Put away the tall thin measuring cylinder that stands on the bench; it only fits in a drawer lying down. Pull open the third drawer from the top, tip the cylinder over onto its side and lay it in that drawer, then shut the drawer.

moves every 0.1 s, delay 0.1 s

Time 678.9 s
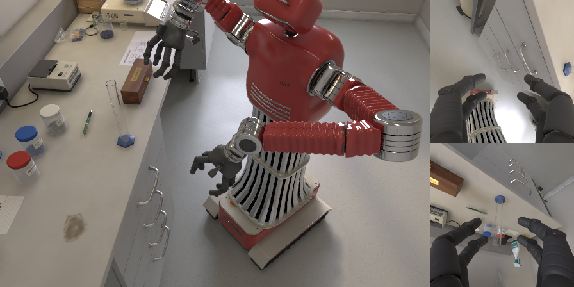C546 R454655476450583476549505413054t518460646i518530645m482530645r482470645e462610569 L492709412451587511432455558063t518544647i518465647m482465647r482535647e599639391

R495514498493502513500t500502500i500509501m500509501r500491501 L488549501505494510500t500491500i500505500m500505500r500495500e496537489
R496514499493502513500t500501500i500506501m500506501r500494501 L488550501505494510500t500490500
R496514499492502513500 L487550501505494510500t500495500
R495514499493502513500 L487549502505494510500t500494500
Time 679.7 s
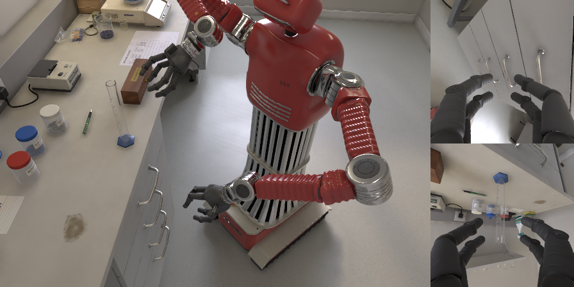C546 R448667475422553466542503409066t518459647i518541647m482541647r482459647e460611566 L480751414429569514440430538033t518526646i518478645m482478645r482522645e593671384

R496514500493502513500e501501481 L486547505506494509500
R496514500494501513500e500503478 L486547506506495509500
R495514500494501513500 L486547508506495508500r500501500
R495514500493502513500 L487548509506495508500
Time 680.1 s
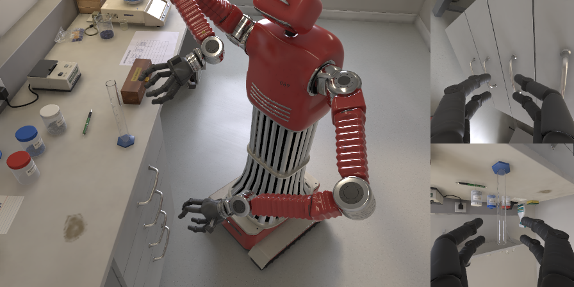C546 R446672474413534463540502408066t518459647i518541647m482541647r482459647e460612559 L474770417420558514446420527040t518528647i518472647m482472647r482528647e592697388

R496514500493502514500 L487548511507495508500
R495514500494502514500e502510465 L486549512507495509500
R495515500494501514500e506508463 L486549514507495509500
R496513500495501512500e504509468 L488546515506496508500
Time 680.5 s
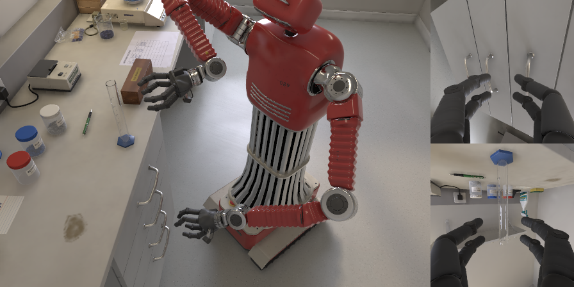C546 R443678474408513463537501407066t518459647i518541647m482541647r482459647e460615546 L468791422413547515455412515040t518528647i518472647m482472647r482528647e592722400

R496512500496501509500e501512475 L490540515506496506500e488537538
R496509501497501505500 L492530512504497505500e487523527
R497506500498500503500 L494519507503497504500
L498509503
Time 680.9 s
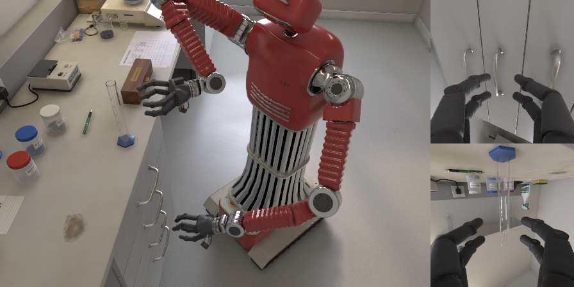C546 R441683474407501464536500407066t518459647i518541647m482541647r482459647e461620535 L464806427409539514462408507040t518528647i518472647m482472647r482528647e588738414

L499500500
hold
hold
hold
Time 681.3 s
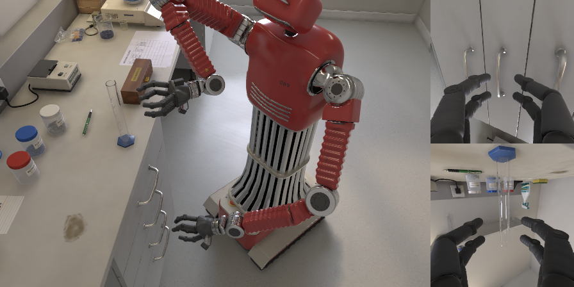C546 R441684474407500463537500407066t518459647i518541647m482541647r482459647e461621534 L464807427409538514462407505040t518528647i518472647m482472647r482528647e586739417

hold
R501498502 L501497501
R501497502
hold
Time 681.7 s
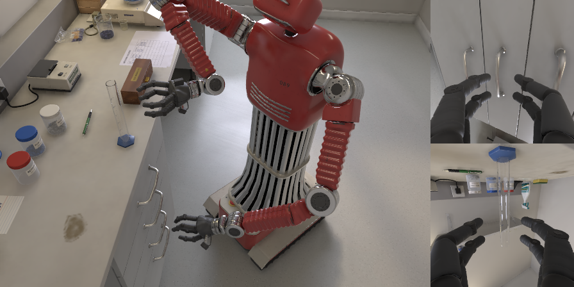C546 R441683474407500463536500407066t518459647i518541647m482541647r482459647e460620535 L464807427409538514462408505040t518528647i518472647m482472647r482528647e586739417

L500498500
hold
Rt500501500i500499500m500499500r500501500
R499500499t500504500i500496500m500496500r500504500 L498500503
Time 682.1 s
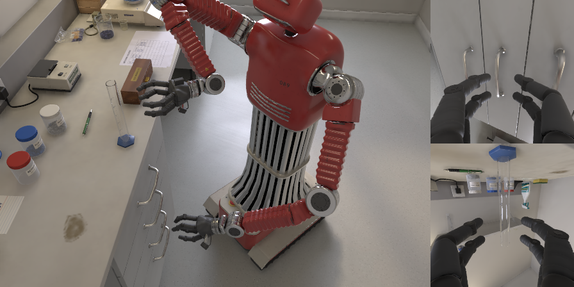C546 R441683474407500464536500407066t518459647i518541647m482541647r482459647e461620535 L464807427409538514462408505040t518528647i518472647m482472647r482528647e587739416

R496502497t500505500i500495500m500495500r500505500 L495503506t500499500i500501500m500501500r500499500
R489505493t500505500i500495500m500495500r500505500 L489507512t500495500i500505500m500505500r500495500
R483507489t500502500 L484511517t500498499i500503499m500503499r500497499e478505513
R479507487t500511498i500485497m500485497r500515497 L479513520t500489497i500517495m500517495r500483495e472505517
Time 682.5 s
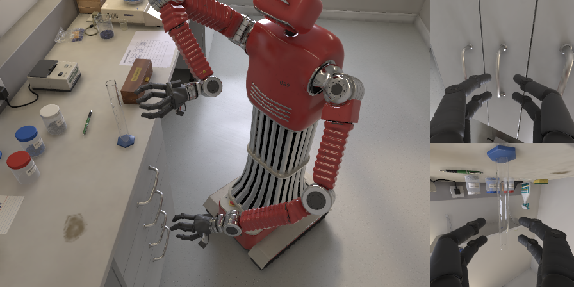C546 R438685472407500464536500407056t518464647i518536647m482536647r482464647e460621534 L460809431409538514462407505035t518525647i518474647m482474647r482526647e584741419

R476505487t500502500i500498500m500498500r500502500 L477515519t500498500i500502500m500502500r500498500e468505521
R475502489500500500500 L477517517t500494499i500508498m500508498r500492498e465503523
R475500490t500499501i500501501m500501501r500499501e487512510 L476516514t500503501i500496502m500496502r500504502e461500525
R480499493t500505500i500495500m500495500r500505500e484515512 L479512509t500499501i500501501m500501501r500499501e466498522
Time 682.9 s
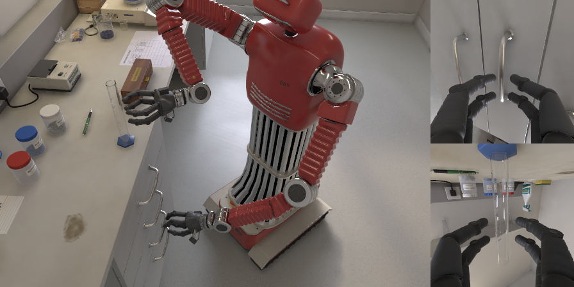C546 R428687466407500464536500407049t518467647i518532647m482532647r482468647e458624534 L451816438408538514463407505021t518520645i518482645m482482645r482518645e571742427

R486499496500500500500t500509500i500490500m500490500r500510500e487513510 L486508506t500498501i500501502m500501502r500499502e475497518
R494498498t500510500i500494500m500494500r500506500e493507505 L493503502i500503501m500503501r500497501e486498510
Rt500507499i500491498m500491498r500509498 Lt500495500i500504500m500504500r500496500
Rt500501500i500499500m500499500r500501500 L500499500t500496500i500505500m500505500r500495500
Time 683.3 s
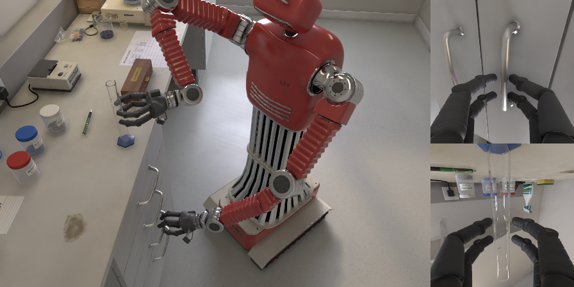C546 R423687464407500464536500407030t518478647i518523646m482523646r482477646e453629538 L446819440409538514462407505017t518517646i518484647m482484647r482516647e560741434

Rt500502500i500497500m500497500r500503500 Lt500496500i500505500m500505500r500495500
Rt500508498i500491498m500491498r500509498 Lt500496500i500505500m500505500r500495500
Rt500517494i500478492m500478492r500522492 Lt500496500i500505500m500505500r500495500
Rt500520492i500472488m500472488r500527488 Lt500496500i500505500m500505500r500499500
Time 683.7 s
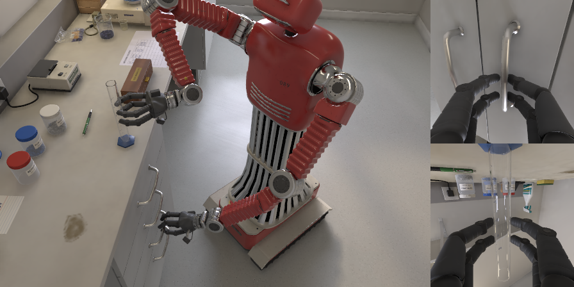C546 R423687464407500464536500407025t518480646i518521646m482521646r482480646e453629538 L445820440409538514462407505008t518513646i518489647m482489647r482512647e560741434

Rt500516494i500478491m500477491r500521491 Lt500496500i500505500m500505500
Rt500512495i500482493m500482493r500517493 Lt500496500i500505500m500505500r500501499
Rt500510496i500486495m500486495r500513495 Lt500498500
Rt500508497i500488496m500488496r500511496 Lt500491496i500514493m500514493r500483493
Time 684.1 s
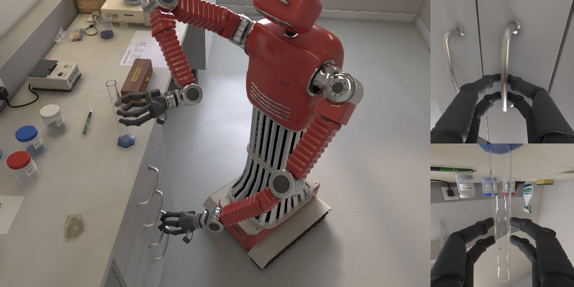C546 R423687465407500464536500407024t518480646i518520646m482520646r482480646e453629538 L445820440409538514462408505000t518509647i518494647m482494647r482512647e560741434

Ri500489496m500489496r500510496 L503499500t500479488i500530480m500529480r500466481
L508499500t500469478i500541465m500540466r500455467
R501496500i500488496m500488496r500512496 L519499498i500538467r500459469
R503492501t500510497i500486495m500486495r500513496e496503506 L532499496
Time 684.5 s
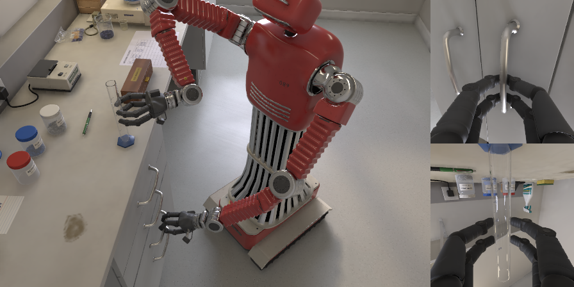C546 R422687464407500464536500407025t518480646i518520646m482521646r482480645e453629538 L446820440408538513462407505000t518506645i518498644m482500644r482505645e560741434

R505486501t500510496r500514495e493504511 L546499495t500470480i500539468m500538468r500460468
R506481501e496499511 L553498494500501500500
R506478499 L554498494
R508478499t500511496i500485494m500485494r500515495 L554498494
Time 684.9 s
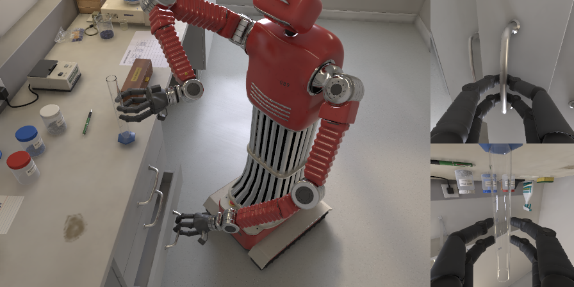C546 R424682464407500464536500407024t518480646i518520646m482520646r482480645e451629542 L463820438409539513462408506000t518507645i518498645m482499645r482506645e578745427

R508482500t500512496i500483494m500484494r500516495 L555498494i500539467r500459467
R506487501m500483494r500516494 L556498494
R504493500r500517494 L555498494m500539467
Rm500484494r500516494 L554499494e546492491
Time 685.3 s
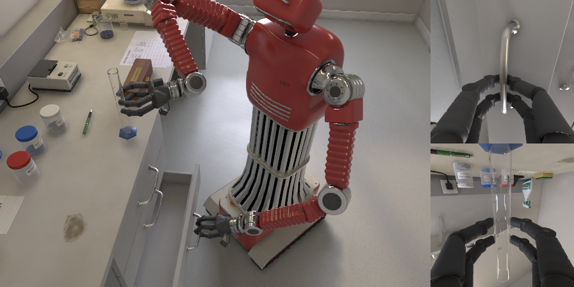C546 R426676464407500464536500407024t518480646i518520646m482520646r482480646e453626544 L484820436409539514462408506000t518507645i518498645m482498645r482507646e599745422

Ri500484494 L555499494e544490492
R501498501 L554498494e541487492
L550498495e535485493
L545498495e529486494
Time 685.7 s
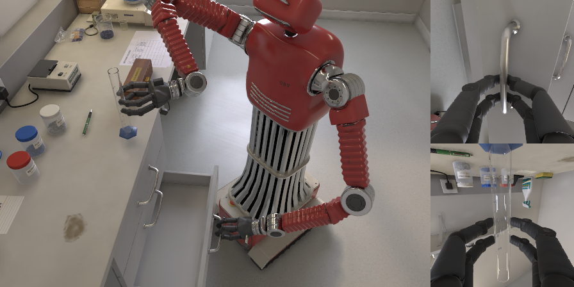C546 R427676464407500464536500407024t518480646i518520646m482520646r482480646e453626544 L505820433409539514462408506000t518507645i518498645m482498645r482507646e617741419

L533498496
L521499498
L510498500t500470479
hold
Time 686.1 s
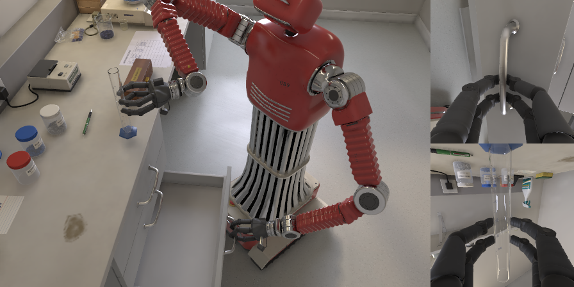C546 R427676464407500464536500407024t518480646i518520646m482520646r482480646e453626544 L517820432409538514462408506000t518507645i518498645m482498645r482507646e626737417

hold
hold
R508497497502499499500
R516497493504498498500
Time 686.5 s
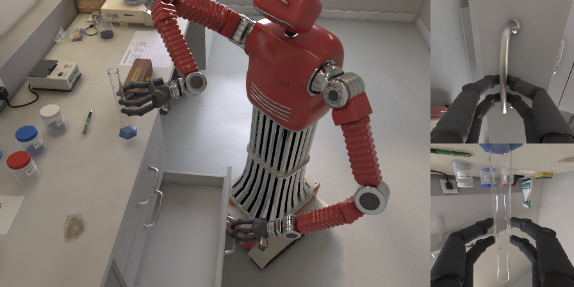C546 R427676464407500464536500407024t518480646i518520646m482520646r482480646e453626544 L517820432409538514462408506000t518507645i518498645m482498645r482507646e626736417

R529498486507496495500e510491489
R537501481509494493500e513490485
R543505478511493491500t500511496i500485495m500485495r500515495e514491482
R542511477513492491500e512496481
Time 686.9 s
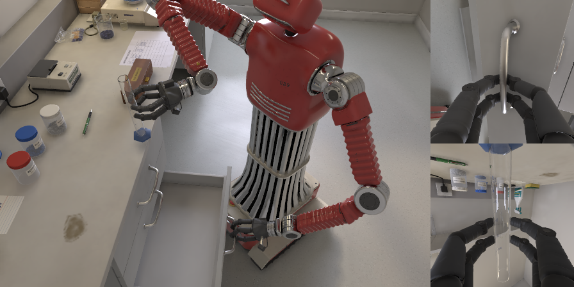C546 R439677457410512458543507410024t518480646i518520646m482520646r482480646e456623540 L517820432409538514462408506000t518507645i518498645m482498645r482507646e626736417

R539517477513492490500e510500480
R535523478514492490500e507505480
R531528480514492490500e505508481
R527533482514492490500e503511481
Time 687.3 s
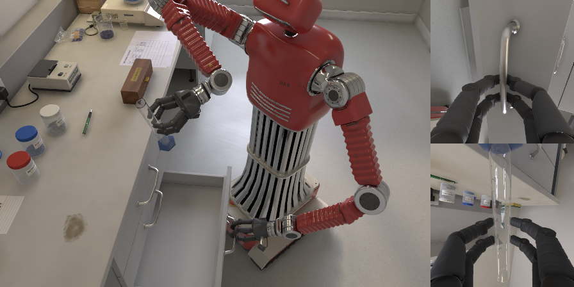C546 R455686448418532453554517417024t518480646i518520646m482520646r482480646e461622532 L517820432409538514462408506000t518507645i518498645m482498645r482507646e626736417

R524537483513492490500e501513482
R520538484513492490500
R518542486513492490500
R516546487514492490500
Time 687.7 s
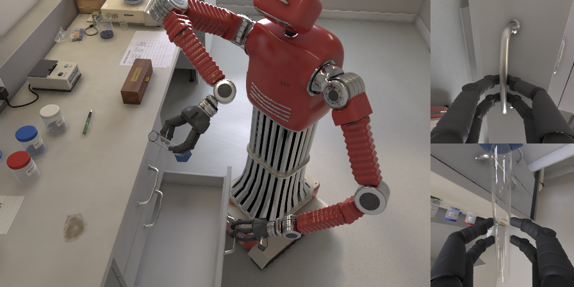C546 R464703441429553453565523428024t518480646i518520646m482520646r482480646e462628524 L517820432409538514462408506000t518507645i518498645m482498645r482507646e626736417

R513548488514492490500e497524484
R511549489514492490500e497525485
R509549491514492490500e497527486
R508551493514492490500e497531486
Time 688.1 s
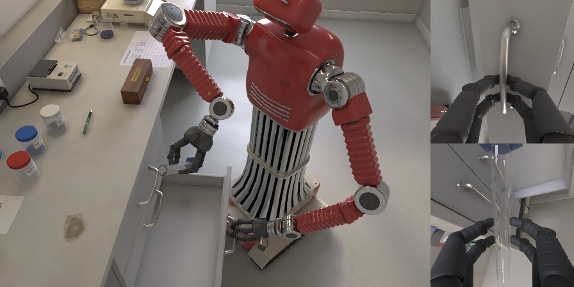C546 R470724436443571458576527441024t518480646i518520646m482520646r482480646e461638517 L517820432409538514462408506000t518507645i518498645m482498645r482507646e626736417

R507551493514492490500e498530487
R506550494513492490500
R504551496514492490500
R504552497514492490500
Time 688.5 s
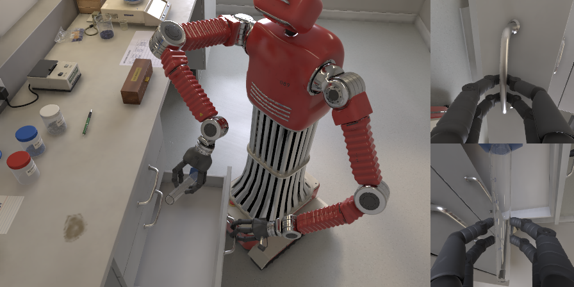C546 R472746433458585468586525455024t518480646i518520646m482520646r482480646e460650511 L517820432409538514462408506000t518507645i518498645m482498645r482507646e626736417

R503551498514492491500
R503550499514492491500e505538489
R503550500514492490500e508540488
R503549501514492490500e510543489
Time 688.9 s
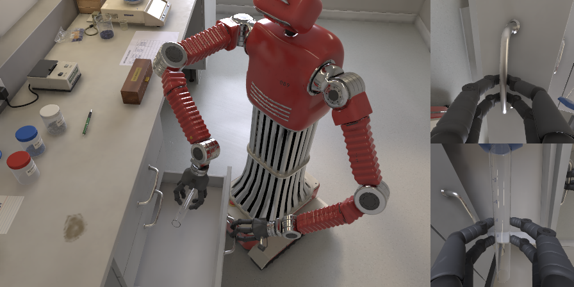C546 R474771432475596485594520472024t518480646i518520646m482520646r482480646e461671505 L517820432409538514462408506000t518507645i518498645m482498645r482507646e626736417

R502548502514492491500e513545491
R502546503513492491500e517545491
R503546505511493492500e519544492
R503546507509494494500e521544494
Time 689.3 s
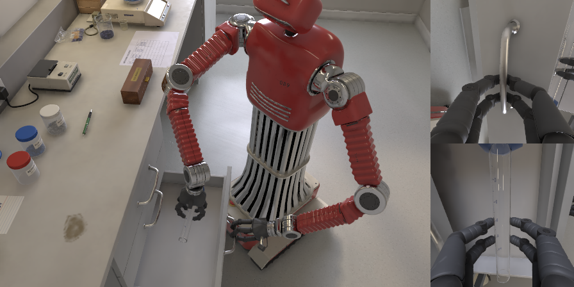C546 R475792434489599502598511485024t518480646i518520646m482520646r482480646e468689501 L517820432409538514462408506000t518507645i518498645m482498645r482507646e626736417

R504547509506496497500e519546500
R506547511e518543503 Lt500470480i500539468m500538468r500459467
R505542510 Lt500480487i500527480m500527480r500470479
R503536507 Lt500501497i500501496m500500496r500495495
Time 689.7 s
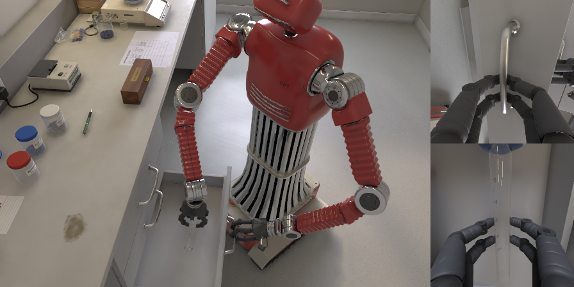C546 R477810438492599507599509489024t518480646i518520646m482520646r482480646e474703502 L517819432409538514462408506000t518507645i518498645m482498645r482506646e626736417

R502526504e516526503 Lt500516501i500480502m500479502r500517501
R501517502 Lt500517502i500478503m500477503r500519502
R501509501 Li500480503m500479503r500520503
R500504500t500508497i500488496m500489496r500511496 Lm500490501r500509501
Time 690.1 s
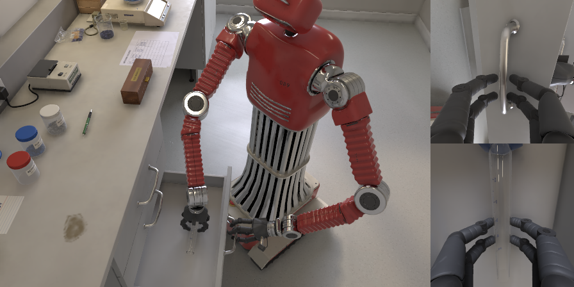C546 R478820439492599507599509489024t518480646i518520646m482520646r482480646e481714503 L517819432409538514462408506024t518522646i518481646m482481646r482519646e626736417

R500502500t500503499i500496499m500496499r500504499 L500499500
R500502500t500499500i500501500m500501500r500499500
hold
Rt500499500r500499500
